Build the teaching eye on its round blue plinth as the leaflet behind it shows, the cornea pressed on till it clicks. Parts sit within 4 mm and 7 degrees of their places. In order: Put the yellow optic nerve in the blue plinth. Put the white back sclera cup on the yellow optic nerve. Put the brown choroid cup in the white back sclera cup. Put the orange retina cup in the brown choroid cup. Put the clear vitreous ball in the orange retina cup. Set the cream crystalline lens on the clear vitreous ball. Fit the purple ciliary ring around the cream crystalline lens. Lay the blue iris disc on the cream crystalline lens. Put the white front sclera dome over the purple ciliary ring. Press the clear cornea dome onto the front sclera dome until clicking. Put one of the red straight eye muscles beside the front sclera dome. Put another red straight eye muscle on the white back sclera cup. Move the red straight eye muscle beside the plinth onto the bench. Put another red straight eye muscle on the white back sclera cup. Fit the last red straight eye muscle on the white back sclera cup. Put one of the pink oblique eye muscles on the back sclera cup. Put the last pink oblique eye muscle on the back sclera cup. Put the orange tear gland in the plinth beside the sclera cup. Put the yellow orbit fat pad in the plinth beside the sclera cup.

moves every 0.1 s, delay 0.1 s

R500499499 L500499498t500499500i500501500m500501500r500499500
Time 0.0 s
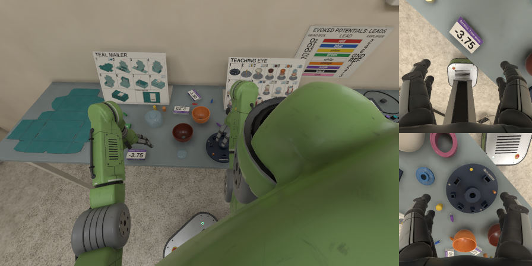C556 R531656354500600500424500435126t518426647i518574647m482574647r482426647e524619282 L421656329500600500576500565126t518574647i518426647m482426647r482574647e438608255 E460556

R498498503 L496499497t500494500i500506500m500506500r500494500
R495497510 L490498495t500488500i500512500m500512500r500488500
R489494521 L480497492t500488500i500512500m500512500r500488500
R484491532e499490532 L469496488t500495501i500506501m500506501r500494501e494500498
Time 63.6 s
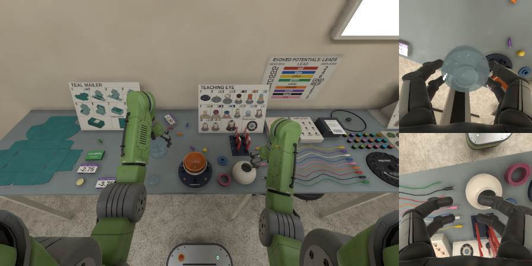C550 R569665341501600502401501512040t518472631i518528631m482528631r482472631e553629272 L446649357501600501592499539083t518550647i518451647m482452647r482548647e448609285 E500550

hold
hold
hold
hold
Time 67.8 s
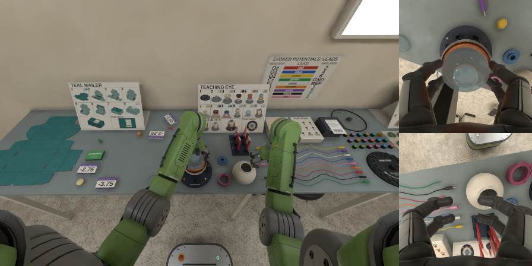C550 R567666340500600501401500512040t518472631i518528631m482528631r482472631e549628268 L487666347500600499592501540083t518550647i518451647m482452647r482548647e458617277 E500550

L499500499t500498500i500503500m500503500r500496500
Lt500501500i500499500m500499500r500501500
Lt500501500i500499500m500499500r500501500
Lt500502500i500498500m500498500r500502500
Lt500502500i500498500m500498500r500502500
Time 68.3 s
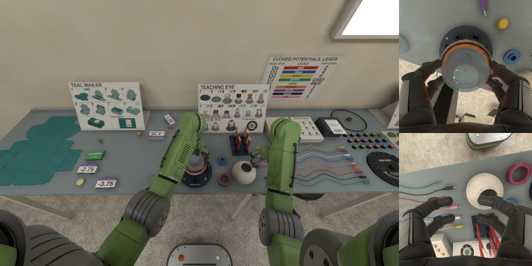C550 R567666340500600501401500512040t518472631i518528631m482528631r482472631e549628268 L487666347500600499592501540086t518552647i518449647m482450647r482550647e458618277 E500550

Lt500506500i500494500m500494500r500507500
Lt500505500i500495500r500506500
Lt500503500
hold
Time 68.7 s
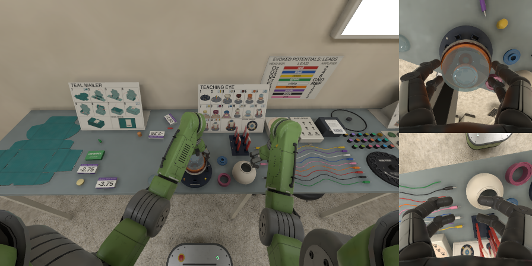C550 R567666340500600501401500512040t518472631i518528631m482528631r482472631e549628268 L487666347500600499592501539097t518557647i518444647m482444647r482556647e458618277 E500550

hold
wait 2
L500491499
L499482498
L495476498
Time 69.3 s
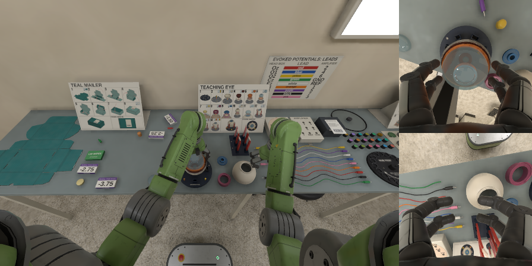C550 R567666340500600501401500512040t518472631i518528631m482528631r482472631e549628268 L487664347500600500592500539097t518557647i518444647m482444647r482556647e458617277 E500550

L488474498500499500500
L473480496500494500500
L458489495500487500500
L449496494500478500500
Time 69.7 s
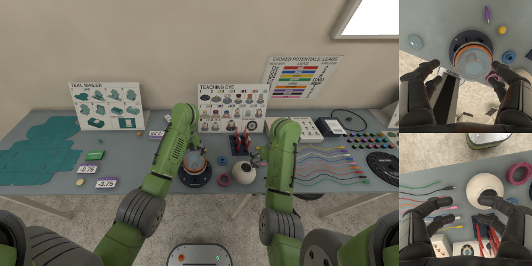C550 R567667340500600500401500512040t518472631i518528631m482528631r482472631e549628268 L476654346500600500588500548097t518557647i518444647m482444647r482556647e454612275 E500550

L445501493499471500500
L444505493499468501500
L445506493500466501500
L446507493500465501500
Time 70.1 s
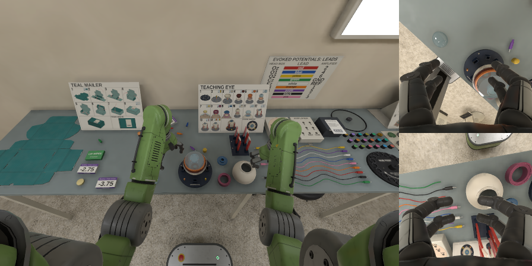C550 R568666340500600501401500512040t518472631i518528631m482528631r482472631e550628269 L453656343500600500557499582097t518557647i518444647m482444647r482556647e446615270 E500550

L446507493500465501500
L446508493499466501500e487503496
L446508493499466501500e487502497
L445508493500466501500e486504500
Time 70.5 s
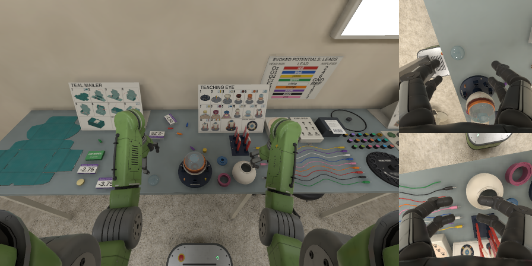C550 R568667340500600501401500512040t518472631i518528631m482528631r482472631e549629269 L429659341500600500508500600097t518557647i518444647m482444647r482556647e440618267 E500550

L446507493500467501500
L446507493500466501500
L447507493500466501500
L446507493500467501500
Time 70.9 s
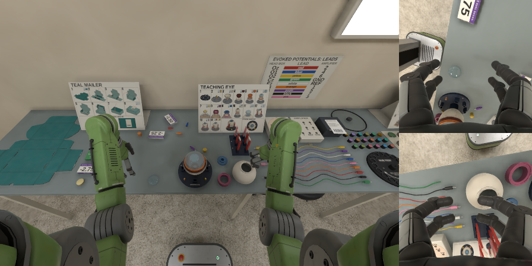C550 R568666340500600501401500512040t518472631i518528631m482528631r482472631e550628269 L406662338500600500458500591097t518557647i518444647m482444647r482556647e434620269 E500550

L446507493500467501500
L447507493500466501500
L447507493501466501500
L447507493501467501500
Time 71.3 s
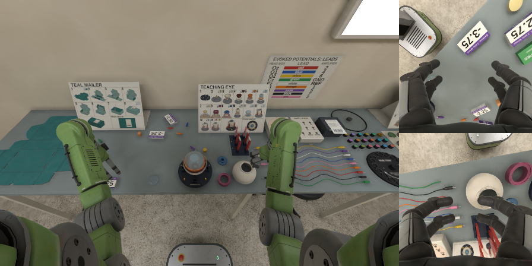C550 R568666340500600501401500512040t518472631i518528631m482528631r482472631e550628269 L383666335501600500419501559097t518557647i518444647m482444647r482556647e424622273 E500550

L447507493500466501500t500496500i500502500m500502500r500498500
L447508493500467501500t500491500i500507500m500508500r500492500
L447509493500468501500t500488500i500511500m500511500r500488500
L447512493500474501500i500511500m500511500r500488500
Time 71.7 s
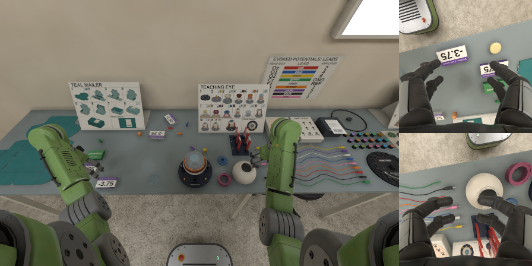C550 R568666340500600501401500512040t518472631i518528631m482528631r482472631e550628269 L362669333501600499402501518088t518551647i518447647m482448647r482552647e414622277 E500550

L449516493501482502500t500494500i500511500m500511500r500488500
L460519495501490502500t500497500i500511500m500512500r500488500
L474519497t500496500i500512500m500512500r500488500
L488516498t500494500i500512500m500512500r500488500
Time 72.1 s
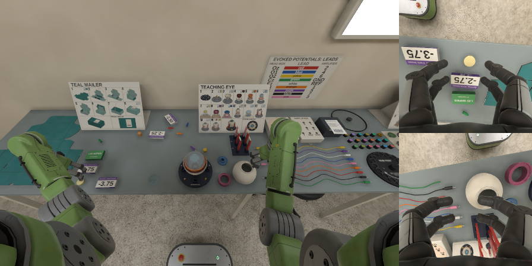C550 R568666340500600501401500512040t518472631i518528631m482528631r482472631e550628268 L342678330501600499400501494064t518543647i518462647m482463647r482536647e400619281 E500550

L496512499t500491500i500512500m500512500r500488500
L500506500t500488500i500507500m500505500r500495500
L501502500t500488500i500506500m500506500r500495500
Lt500498499i500503499m500503499r500497499
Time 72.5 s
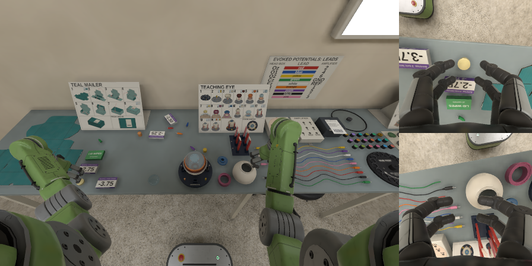C550 R568666340500600501401500512040t518472631i518528631m482528631r482472631e550628268 L340682330500600500400500495042t518530647i518473647m482473647r482527647e399620281 E500550

Lt500496499i500510498m500511498r500490498
Lt500496500i500502500m500502500r500498500
Lt500494499i500504499m500504499r500497499
Lt500499500i500497501m500497501r500503501
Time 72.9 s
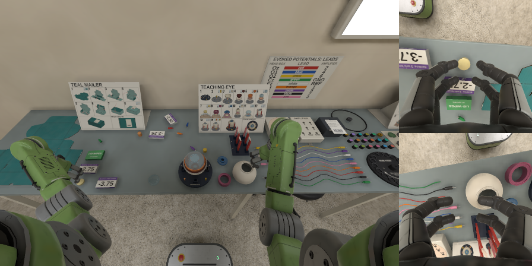C550 R568666340500600501401500512040t518472631i518528631m482528631r482472631e550628268 L340682330500600500400500495032t518526646i518478646m482479646r482521646e399620280 E500550

Lt500499500
L502498499
L503498499i500499500
hold
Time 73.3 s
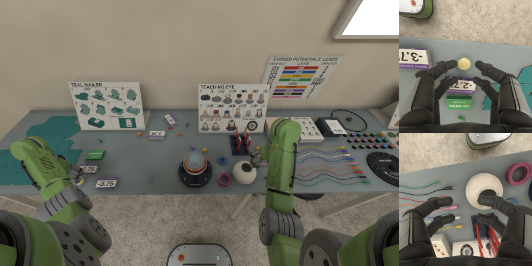C550 R568666340500600501401500512040t518472631i518528631m482528631r482472631e550628268 L340682330500600500400500495032t518525646i518476647m482477647r482523646e400620280 E500550

hold
hold
L502504500
L503510501
L503516501
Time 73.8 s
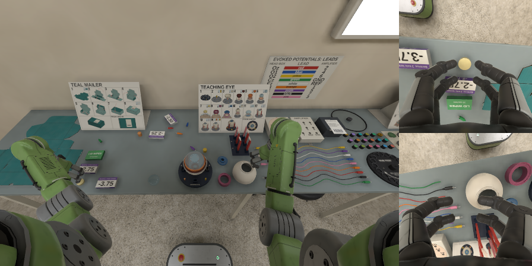C550 R568666340500600501401500512040t518472631i518528631m482528631r482472631e550628269 L341683331500600500400500495032t518524646i518476646m482477647r482524646e400621281 E500550

L503520501t500498500i500503500m500503500r500497500
L503520500t500496500i500505500m500505500r500495500
L501515499t500496500m500505500
L501508499501500500500t500496500i500504500m500504500r500496500
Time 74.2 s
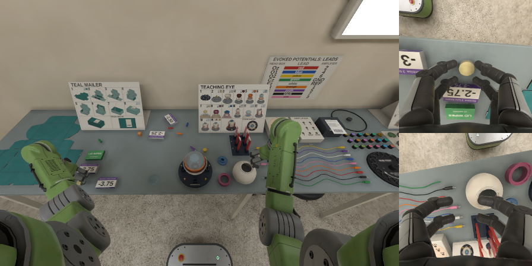C550 R568666340500600501401500512040t518472631i518528631m482528631r482472631e550628268 L342692331500600499400500495027t518522646i518479647m482479647r482521647e400622281 E500550

L501503499t500499500i500502499m500503499r500498499
L501500499t500495499i500508498m500508498r500492498
L501499499500500500500t501500500i500501500m500501500r500499500
Lt500497499i500504499m500505499r500496499
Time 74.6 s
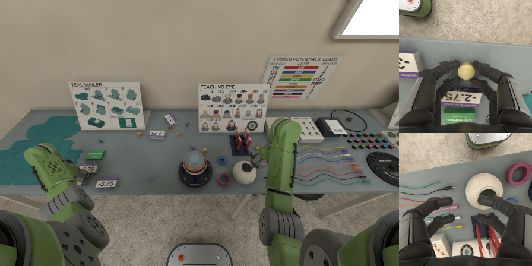C550 R568666340500600501401500512040t518472631i518528631m482528631r482472631e550628268 L341694331500600500400500495021t518519646i518483646m482483646r482517646e400622281 E500550

Lt500494498i500508497m500508497r500492497
Lt500492497i500511496m500511496r500489496
hold
Lt500494498i500510497r500491497
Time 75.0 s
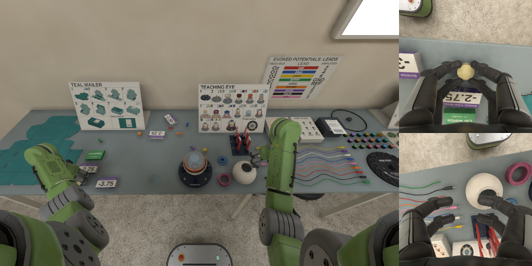C550 R568666340500600501401500512040t518472631i518528631m482528631r482472631e550628268 L341694331500600500400500495013t519515645i518486645m482489645r482513645e400622281 E500550

hold
Lr500491497
L501497499
L501490499
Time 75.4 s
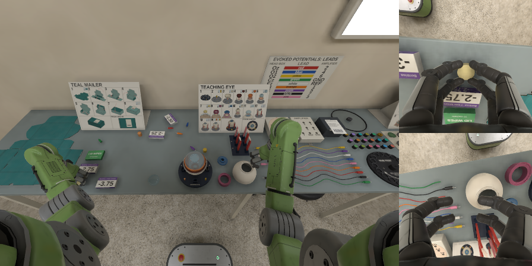C550 R568666340500600501401500512040t518472631i518528631m482528631r482472631e550628268 L341694331500600500400500495010t519514645i518487645m482490644r482512645e400622281 E500550

L503481499
L512470499
L523461501
L537458502
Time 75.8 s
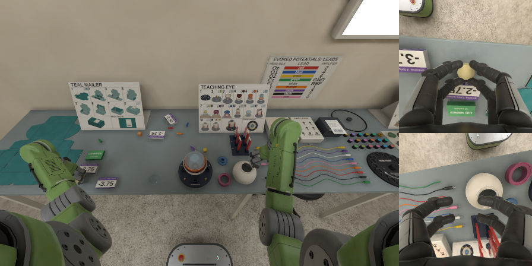C550 R568666340500600500401500512040t518472631i518528631m482528631r482472631e550628268 L345684331500600500400500495010t519514645i518488645m482490644r482512645e404623279 E500550

L549460503
L557467504
L560474505
L562482505
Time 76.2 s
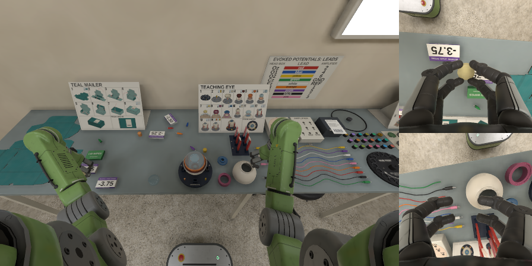C550 R568666340500600500401500512040t518472631i518528631m482528631r482472631e550628269 L362669333499600501400499495010t519514645i518488645m482490644r482512645e414625277 E500550

L563487505
L564488505
L565488504
L565489504
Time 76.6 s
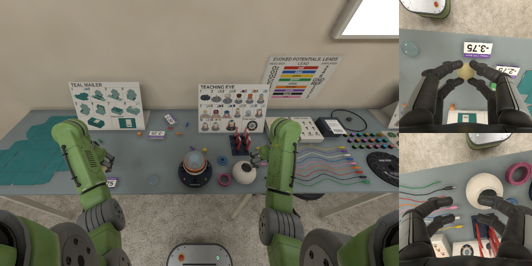C550 R568666340500600500401500512040t518472631i518528631m482528631r482472631e550628269 L393662336499600501400499495010t519514645i518488645m482490644r482512645e430625271 E500550

L565489505
L565489506
L564489506
L564490506
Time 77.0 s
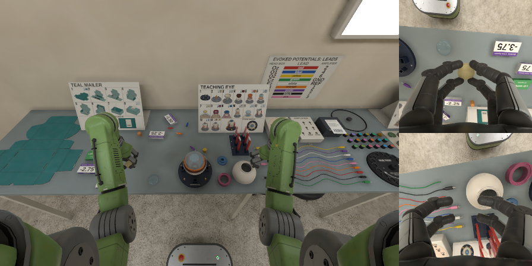C550 R568666340500600500401500512040t518472631i518528631m482528631r482472631e549628269 L420657338499600500400499495010t519514645i518488645m482490644r482512645e439622268 E500550

L565490507
L565490508
L565491508i501509496m501505498r501491496
L565491507
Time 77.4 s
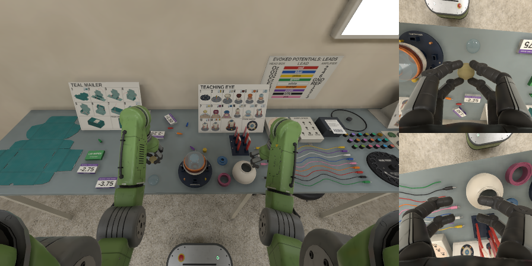C550 R568666340500600501401500512040t518472631i518528631m482528631r482472631e549628269 L445653342499600500400499495010t519514645i518488645m482490644r482512645e444619270 E500550

L564491507
L561492507
L557495507
L546501505
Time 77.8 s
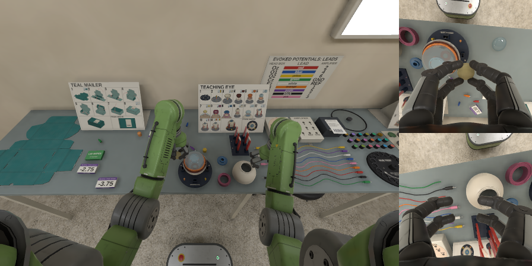C550 R568666340500600501401500512040t518472631i518528631m482528631r482472631e549628269 L475650346499600500400499495010t519514645i518488645m482490644r482512645e456615278 E500550

L533508503
L518511501
L507511499
L501507499
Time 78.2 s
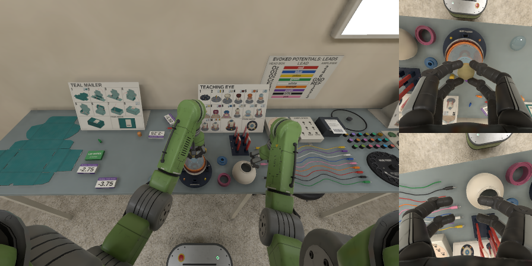C550 R567666340500600501401500512040t518472631i518528631m482528631r482472631e549628268 L487653347499600500400499495010t519514645i518488645m482490644r482512645e459617280 E500550

hold
L499500499
hold
hold
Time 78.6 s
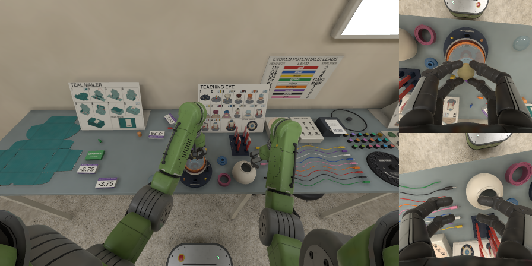C550 R568666340500600501401500512040t518472631i518528631m482528631r482472631e549628268 L488655347500600500400500495010t519514645i518488645m482490644r482512645e460619281 E500550

hold
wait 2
L497500499
Lt499495498i501510496m501505498r501491496
Li501510496m501505499r501491497
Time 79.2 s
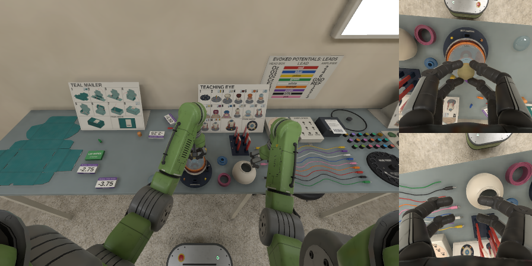C550 R567666340500600501401500512040t518472631i518528631m482528631r482472631e549628268 L487655347500600500400500495010t519514645i518488645m482490644r482512645e459619280 E500550

Li501510496m501505499r501491497
Li501510496m501506499r501491497
Li501510496m501506498r501491497
L499503498i501510496m501506497r501491496
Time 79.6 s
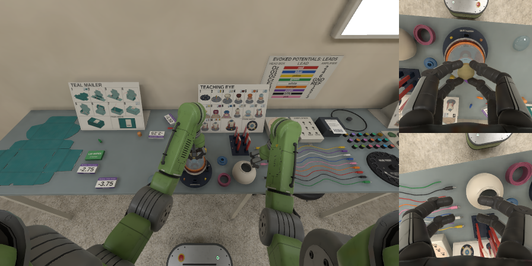C550 R567666340500600501401500512040t518472631i518528631m482528631r482472631e549628268 L487655347500600500400500495010t519514645i518488645m482489645r482512645e459619280 E500550

L500508498i501510496m501506497r501491496
L500509498i501510496m501506498r501491496
L500506499i501510496m501506498r501491496e500502500
L499503499i501510496m501506498r501491496e500499500
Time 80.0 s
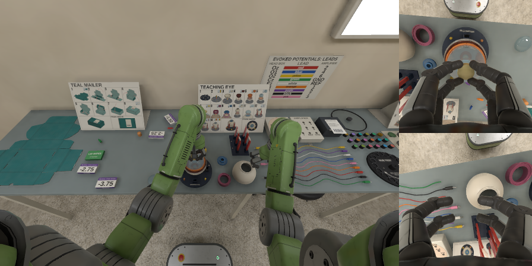C550 R567666340500600501401500512040t518472631i518528631m482528631r482472631e549628268 L487658347500600500400500495010t519514645i518488645m482489645r482512645e459622280 E500550

L499502499i501510496m501506498r501491496e500498500
Re500501501 Li501510496m501506498r501491496e500498499
Li501510496m501506498r501491496
Li501510496m501506498r501491497
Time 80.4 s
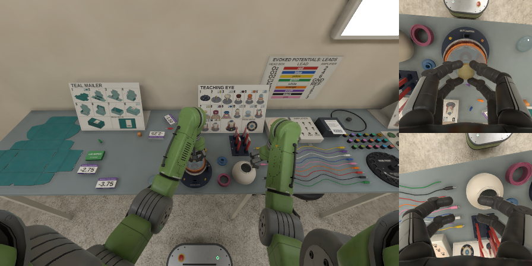C550 R567667340500600501401500512040t518472631i518528631m482528631r482472631e549629268 L487660347500600500400500495010t519514645i518488645m482489645r482512645e459622279 E500550

Li501510496m501506498r501491497
Lt499496499i501508497m501505498r501492497
Lt500498499i501503498m501502499r501497498
Lt500501500i500499500m500499500r500500499
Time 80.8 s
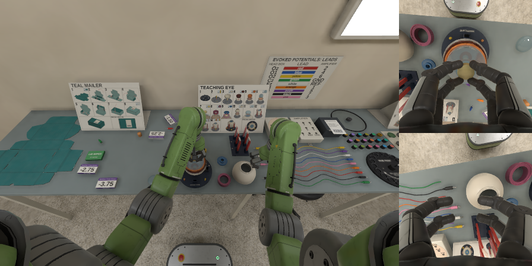C550 R567667340500600501401500512040t518472631i518528631m482528631r482472631e549629268 L487660347500600500400500495011t519514645i518488645m482489645r482512645e459622279 E500550

Lt500501500i500499500r500501500
Lt500502500i500499500m500498500r500502500
Lt500503500i500498500m500497500r500502500
Lt500503500i500497500m500497500r500503500
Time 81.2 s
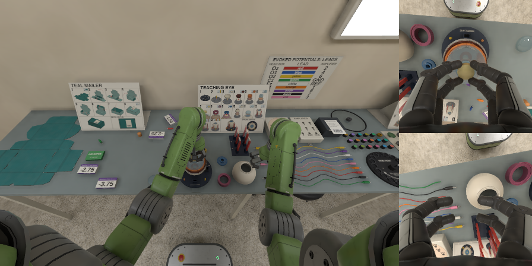C550 R567667340500600501401500512040t518472631i518528631m482528631r482472631e549629268 L487660347500600500400500495015t519516645i518485645m482488645r482514645e459622279 E500550

Lm500497500
Li500498500r500502500
Lt500499500i500499500m500499500r500501500
hold
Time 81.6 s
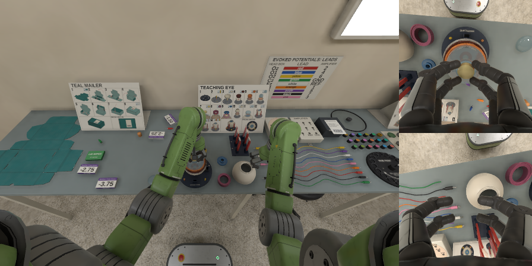C550 R567667340500600501401500512040t518472631i518528631m482528631r482472631e549629268 L487660347500600500400500495020t519518645i518483645m482484645r482517645e459622279 E500550

Lt499501501i500498501m500496501r500502501
Lt499502501r500503501
Lt499503501i500497501m500495501r500503501
Lr500503501
Lr500503500
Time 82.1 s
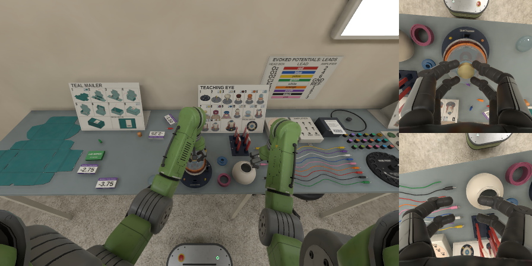C550 R567667340500600501401500512040t518472631i518528631m482528631r482472631e549629268 L487660347500600500400500495023t518520646i518480646m482480646r482519646e459622279 E500550

Lr500503501
Lr500503501
hold
Lr500499500
R500499499 Lr500499499
R504499500 L500493499r500499499
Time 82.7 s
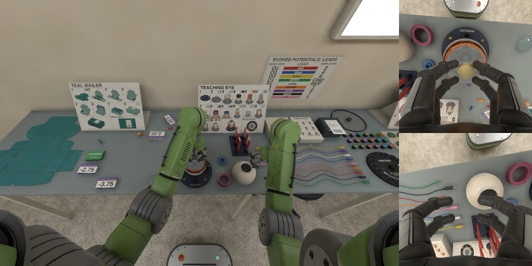C550 R568667340500600501401500512040t518472631i518528631m482528631r482472631e549629268 L487660347500600500400500495025t518521646i518480646m482479646r482521647e459622279 E500550

R510499501 L500485499
R520499503 L504481497500504500500r500501500
R529499506 L511481494500510500500
R537499508 L518487492500520501500
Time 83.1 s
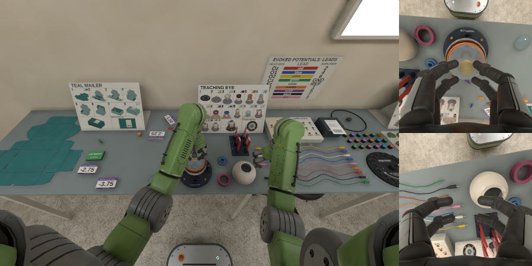C550 R574667341500600500401500512040t518472631i518528631m482528631r482472631e553628272 L489654347500600500400500499025t518521646i518480646m482479646r482521646e460616280 E500550

R542499509 L524494490500529501500
R541499508 L529501489500535500500
R536499507500500499500 L532506488500538499500
R527499505 L533512486500539500500
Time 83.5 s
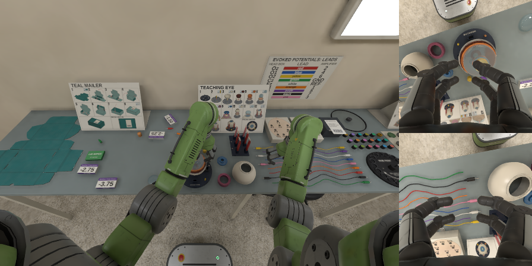C550 R591667345499600500401499512040t518472631i518528631m482528631r482472631e560625279 L500652343500600500410499543025t518521646i518480646m482479646r482521646e465614278 E500550

R518498503 L532516487500538500500
R508498501 L529522488500538499500
L526528488500538499500
L523531489500537499500
